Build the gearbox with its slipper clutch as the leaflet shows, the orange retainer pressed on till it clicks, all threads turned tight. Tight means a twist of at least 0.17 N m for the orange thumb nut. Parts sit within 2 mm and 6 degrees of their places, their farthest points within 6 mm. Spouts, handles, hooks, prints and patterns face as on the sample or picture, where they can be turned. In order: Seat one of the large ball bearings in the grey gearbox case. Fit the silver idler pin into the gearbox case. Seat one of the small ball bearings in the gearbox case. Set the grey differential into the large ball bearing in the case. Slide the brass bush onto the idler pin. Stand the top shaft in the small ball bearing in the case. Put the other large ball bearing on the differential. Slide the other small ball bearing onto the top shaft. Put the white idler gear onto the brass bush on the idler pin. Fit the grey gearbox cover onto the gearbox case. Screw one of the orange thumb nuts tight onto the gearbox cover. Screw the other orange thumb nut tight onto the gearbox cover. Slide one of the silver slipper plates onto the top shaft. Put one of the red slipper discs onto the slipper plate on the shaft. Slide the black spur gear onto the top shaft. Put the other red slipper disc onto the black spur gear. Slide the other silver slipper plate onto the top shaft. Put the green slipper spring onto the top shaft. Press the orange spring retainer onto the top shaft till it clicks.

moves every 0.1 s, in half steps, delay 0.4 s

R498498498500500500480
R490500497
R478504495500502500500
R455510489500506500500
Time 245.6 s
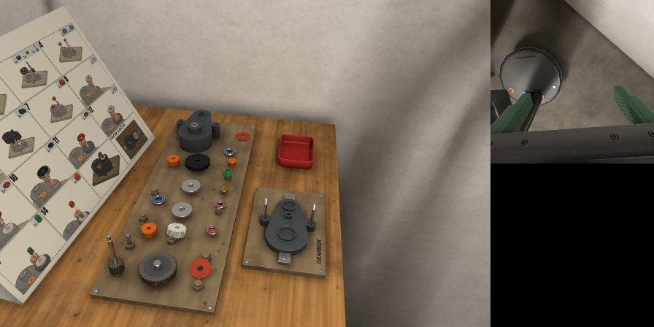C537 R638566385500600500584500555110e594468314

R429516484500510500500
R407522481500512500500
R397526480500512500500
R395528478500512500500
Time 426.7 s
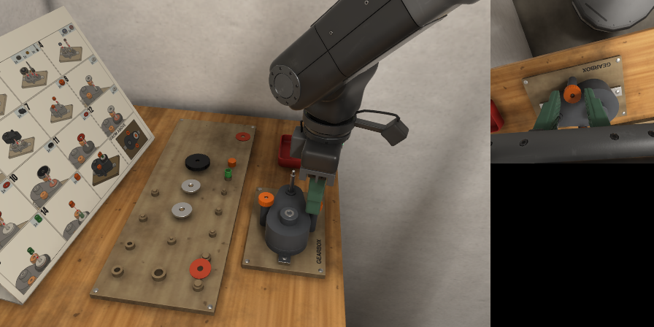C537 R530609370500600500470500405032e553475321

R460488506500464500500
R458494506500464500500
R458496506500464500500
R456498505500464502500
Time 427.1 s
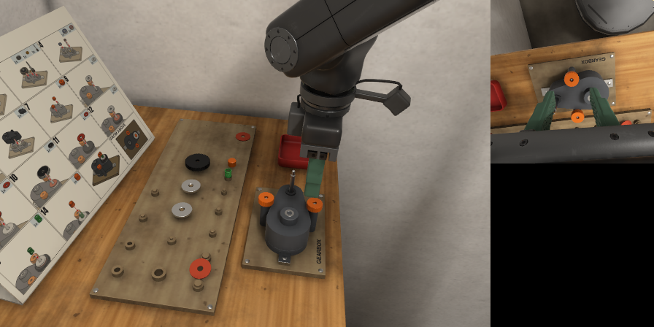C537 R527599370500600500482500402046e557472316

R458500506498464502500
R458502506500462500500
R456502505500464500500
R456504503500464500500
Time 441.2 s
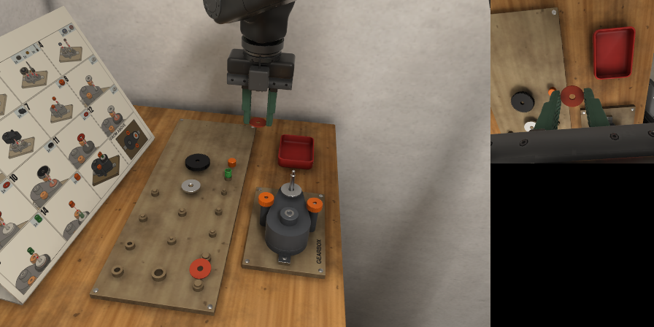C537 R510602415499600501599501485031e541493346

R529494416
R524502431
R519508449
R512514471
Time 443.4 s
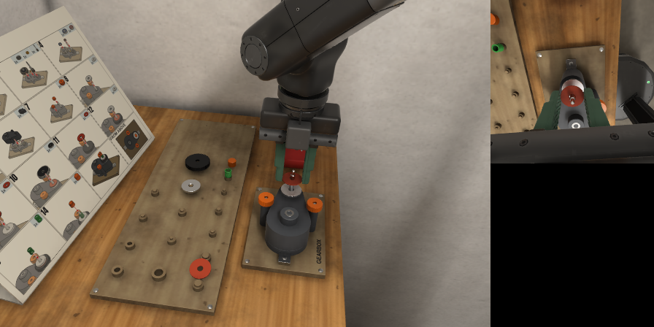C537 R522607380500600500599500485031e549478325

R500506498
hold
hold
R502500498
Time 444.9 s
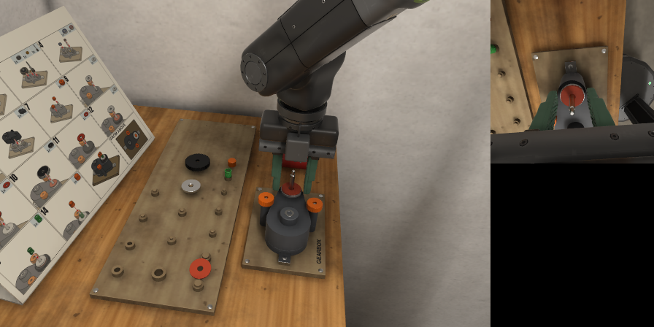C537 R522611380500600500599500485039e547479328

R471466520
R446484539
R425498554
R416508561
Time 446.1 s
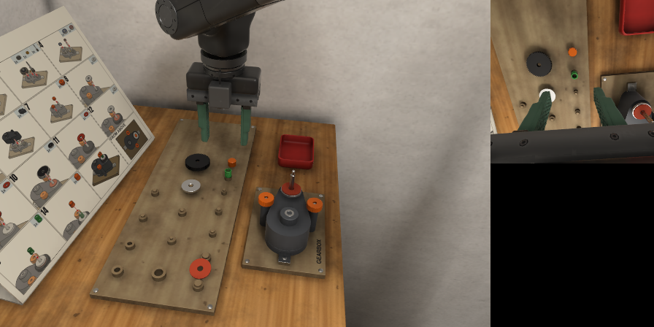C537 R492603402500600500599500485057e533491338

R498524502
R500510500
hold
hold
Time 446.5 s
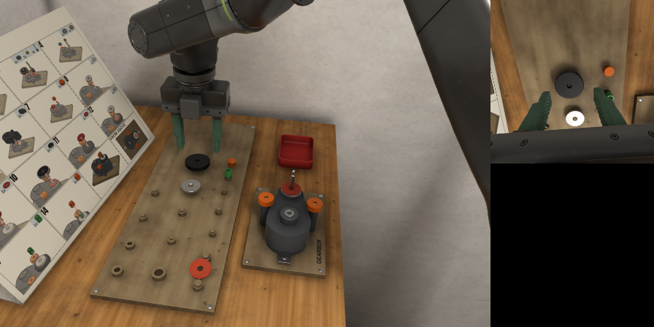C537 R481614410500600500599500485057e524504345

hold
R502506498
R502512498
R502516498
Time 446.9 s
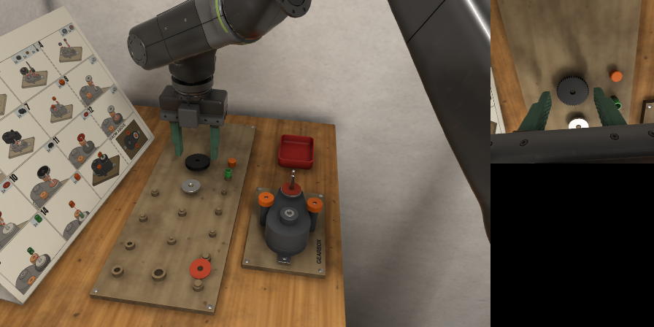C537 R481617410500600500599500485057e523506346

R502518498
R502514498
R502506498
R502502500
hold
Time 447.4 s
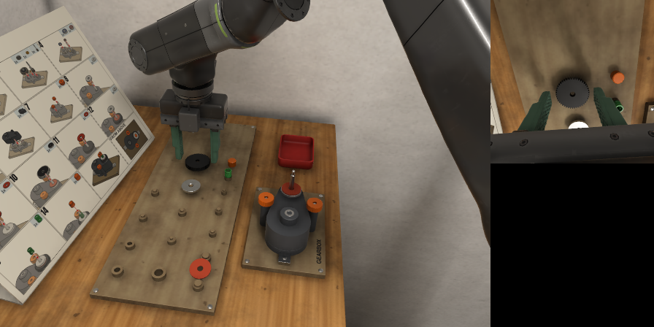C537 R481620410500600500599500485057e522507347

hold
R502498498500500500478
hold
hold
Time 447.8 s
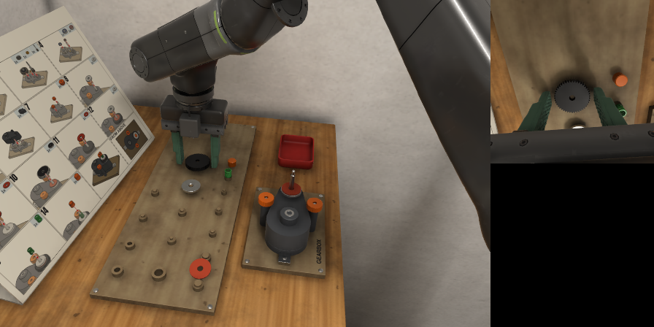C537 R481622410500600500599500485057e522508348

hold
hold
hold
R500496498
R500486498
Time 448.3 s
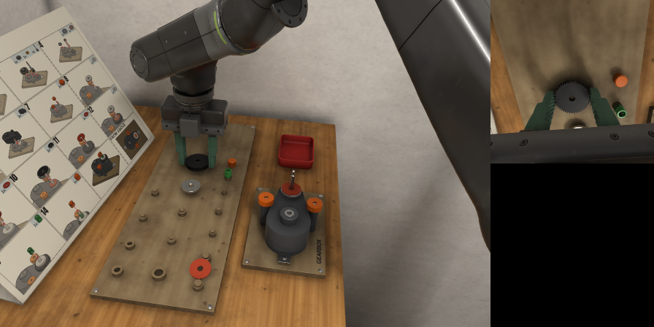C537 R481622410500600500599500485044e522508348

R504470498
R512448493
R525432483
R544428467
R563436454
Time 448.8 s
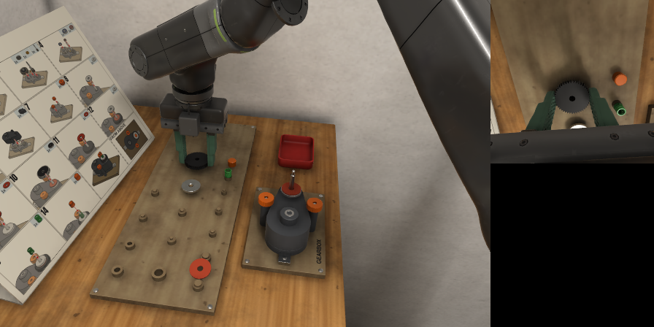C537 R481620410500600500599500485044e522507347

R575448446
R581458443
R584468439
R584476439
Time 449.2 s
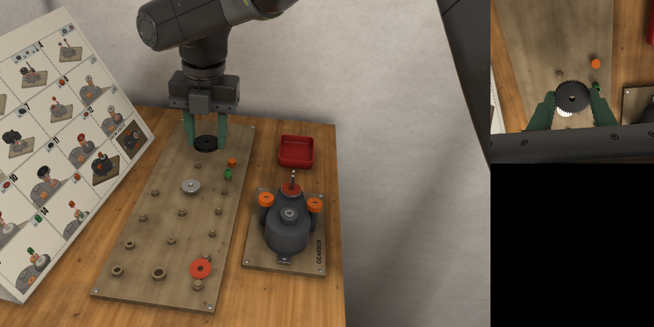C537 R488607405500600500599500485044e528497342

R582484441
R575492444
R563500456
R546508467
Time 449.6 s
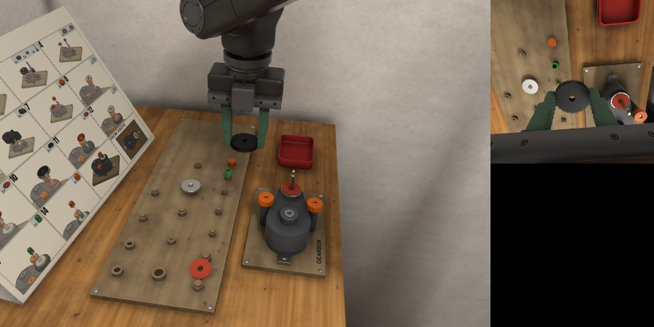C537 R507598391500600500599500485044e544481329

R527514480
R513514491
R504510496
hold
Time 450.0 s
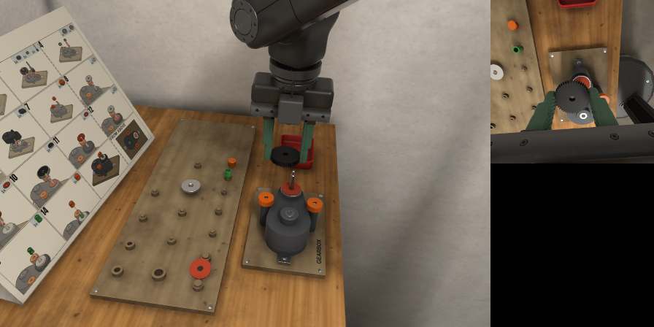C537 R520598382500600500599500485044e551476323

R500498498
hold
hold
R500500500
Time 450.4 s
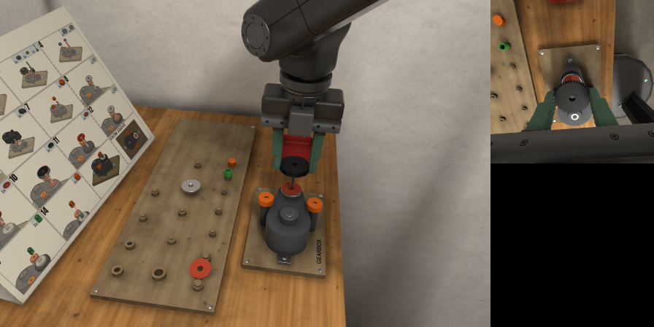C537 R522600380500600500599500485044e552475322

R500502500
R502506498
R502508498
R502512498
R500516498
R500518498
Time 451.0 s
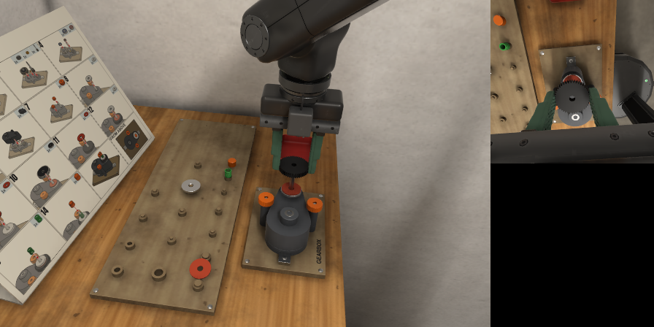C537 R522601380500600500599500485044e552476323

R502518500
R502518500
R502520498
R500518498
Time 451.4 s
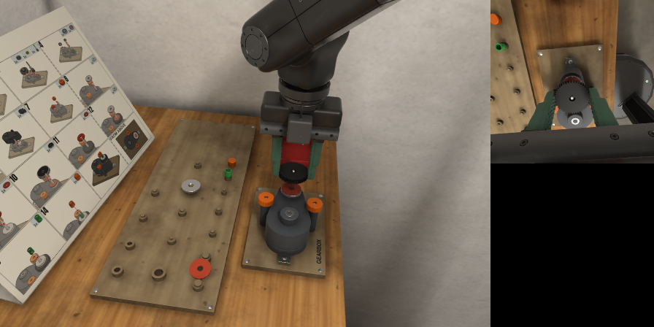C537 R522604380500600500599500485044e551476324

R500516498
R502510498
R502506498
hold
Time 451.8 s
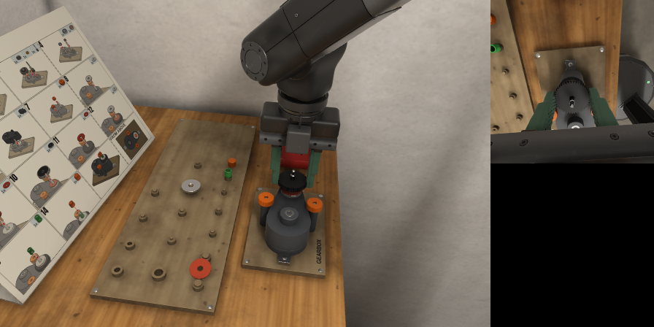C537 R522608380500600500599500485044e549478326

hold
hold
R502500498500502500510
R502500498500502500508
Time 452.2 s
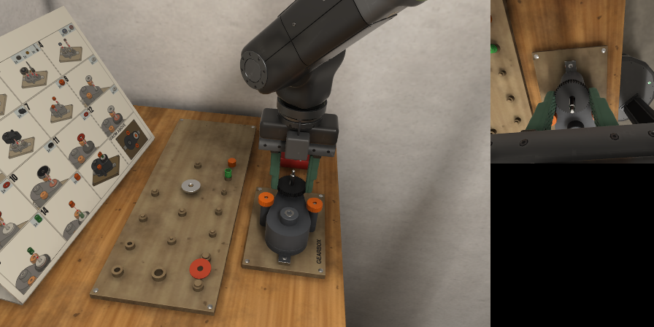C537 R522611380500600500599500485044e547479328

hold
hold
R500490498
R500478498
R502460498
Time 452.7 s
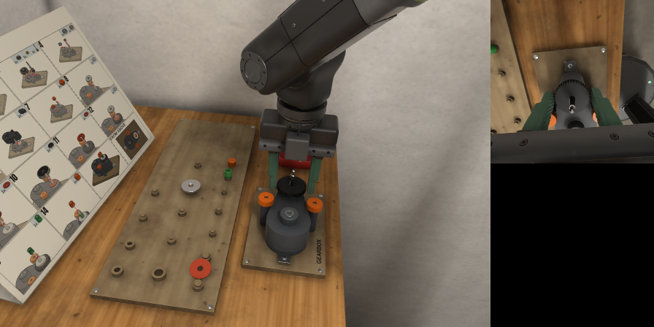C537 R522611380500600500599500484054e547479328

R502444498
R494442492502502500489
R479458481504504498500
R458478463506508496500
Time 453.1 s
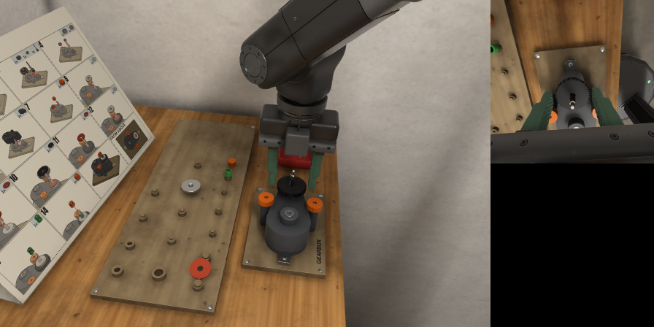C537 R522608380500600500599500484052e548479327

R439494444508514496500
R430506434510516497500
R428516432512516497500
R428526434512516497500
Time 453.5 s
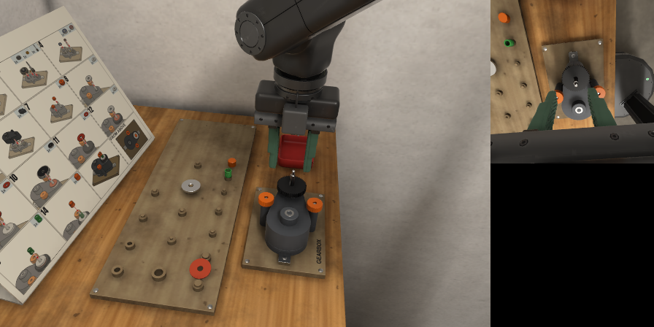C537 R517597376502600503598499481041e552474318

R430534434510516497500
R436542438510516499500
R441552444510516499500
R455558455510514499500
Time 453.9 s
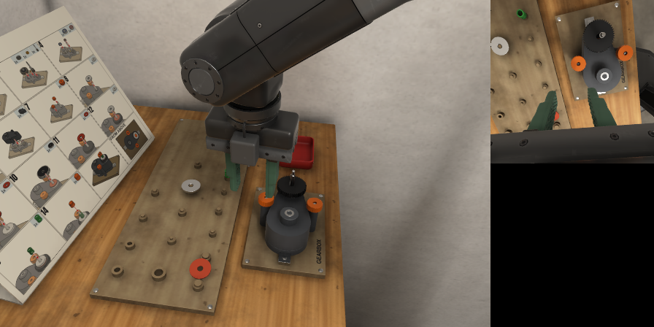C537 R503600363505599510595498470041e546474312

R472558472508512500500
R487548485506510500500
R496532494
R502518498
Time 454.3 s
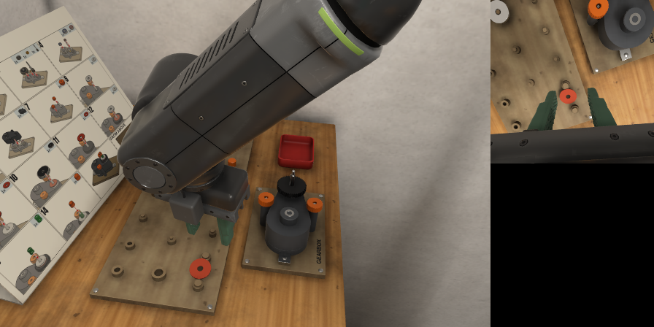C537 R489610351509598517591499459041e533480307

R504506500
hold
hold
hold
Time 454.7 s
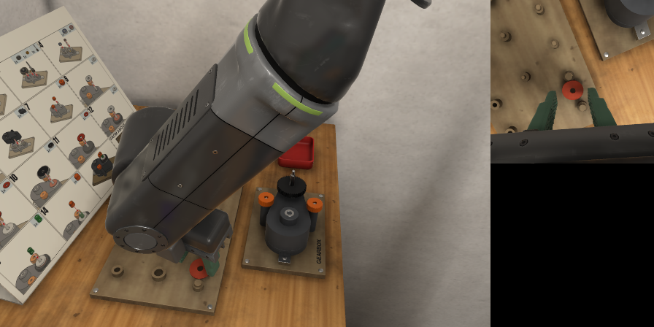C537 R486619348511597520589500454041e523486306

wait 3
R504506502502494500500
R506514504502486500500
R504516504500486500500
R504512502500490500500
R504506502500494500500
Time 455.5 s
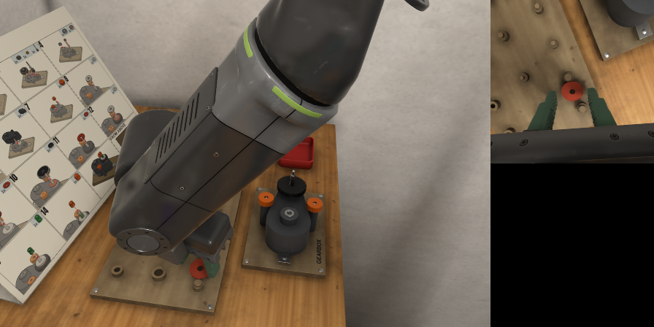C537 R486620348510597520589500454041e522486307

R504500500
hold
R502498498500500500481
hold
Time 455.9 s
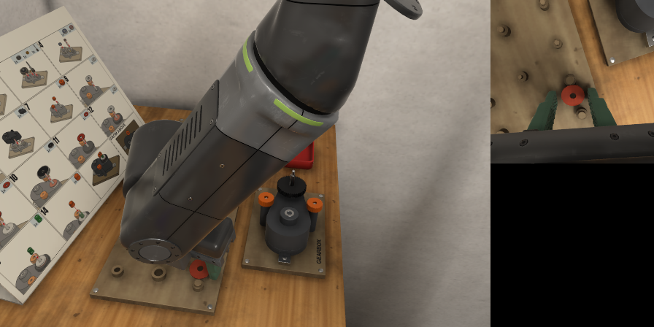C537 R487623349509597522593500462041e520487308

R502498500
hold
hold
hold
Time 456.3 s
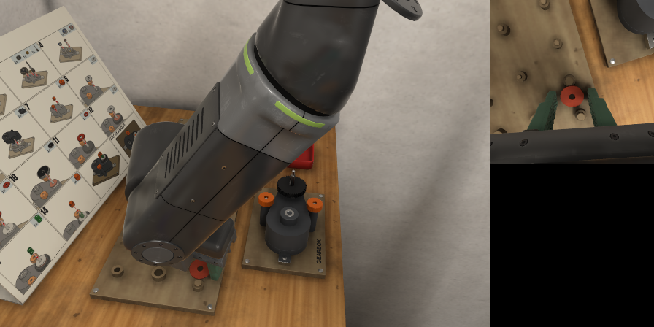C537 R487623349509597522593500463040e520488308

R502496500
R502486500
R504472500
R512450507496496502500
R521432515492492502500
R538428530490492501500
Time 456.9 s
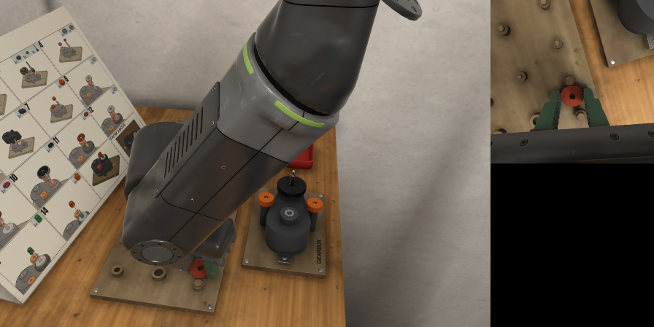C537 R487623349509597522593500463031e520487308

R552436543490490501500
R561446554490490503500
R567456558490490503500
R569468560490490501500
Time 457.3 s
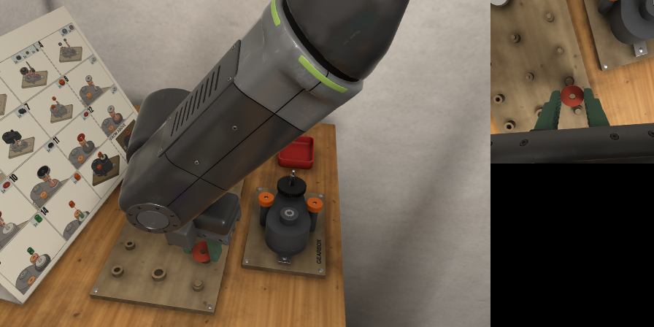C537 R490611351507598518594499467031e533479307

R570476562490490501500
R570482562490490501500
R569490558490490503500
R557500547492490504500
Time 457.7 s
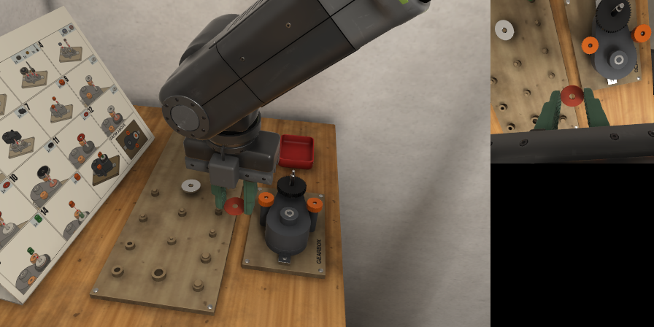C537 R501601361503599512596500473031e543475310

R544508537494492502500
R525512521
R512514509
R504510500500500500500
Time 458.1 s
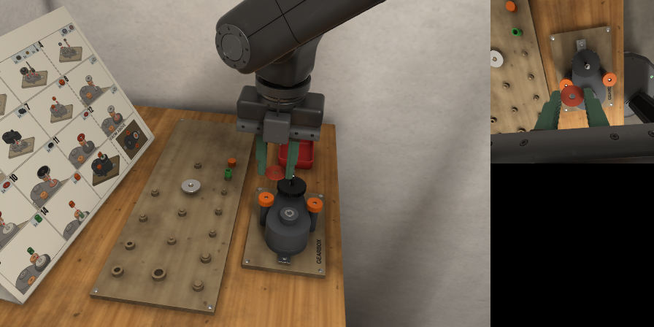C537 R516597374501600503598500481031e552474317

hold
hold
hold
hold
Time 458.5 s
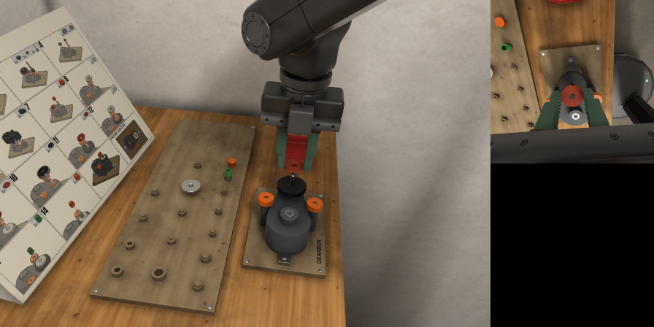C537 R522600380500600500599500484031e552475322

hold
R500498496
hold
R500500498
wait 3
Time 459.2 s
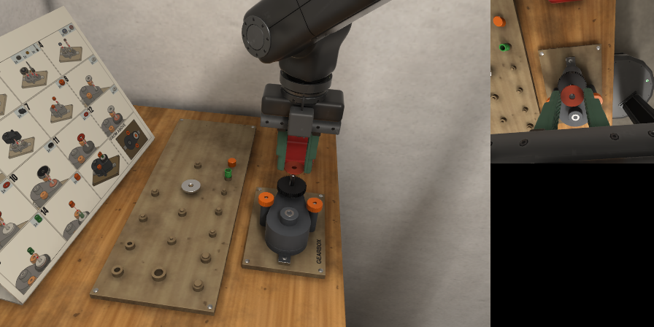C537 R522600380500600500599500484031e552475322

R502502498
R502506498
R500510498
R500512498
R502516498
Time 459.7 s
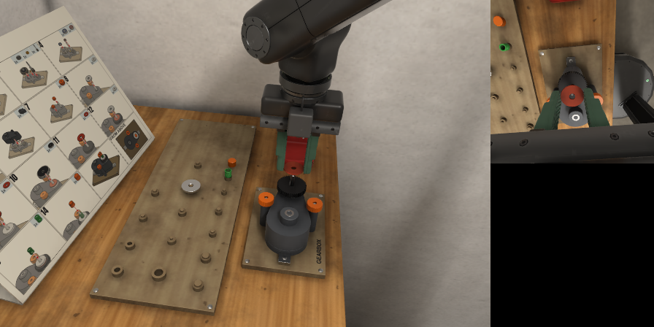C537 R522601380500600500599500484031e552475322

R502518500
R502518500
R502518498
R502516498
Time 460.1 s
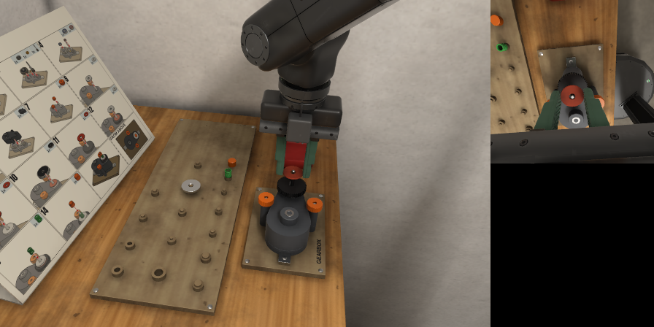C537 R522603380500600500599500484031e551476323

R500512498
R500506498
R502502498
hold
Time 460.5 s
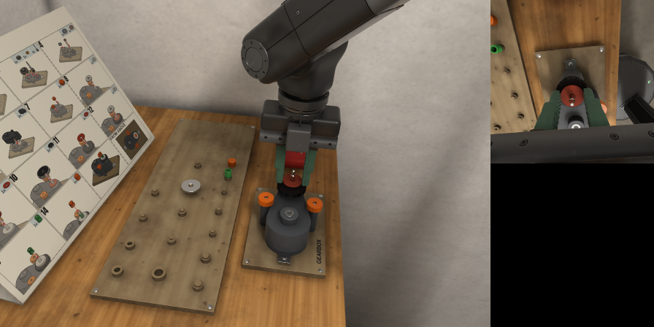C537 R522607380500600500599500484031e549478326

hold
hold
R500500498500500500510
R500500498500500500509
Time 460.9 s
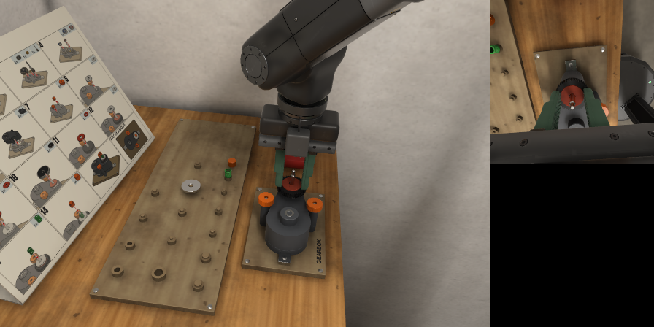C537 R522609380500600500599500484031e548479327

hold
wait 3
R502494498
R502482498
R502466500
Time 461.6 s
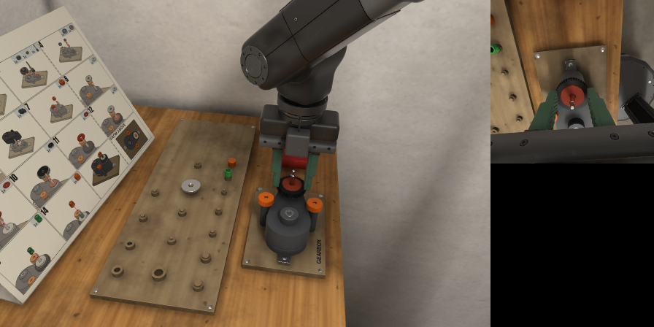C537 R522609380500600500599500484040e548479327

R502452500
R492454502500500500507
R474464506
R449480515
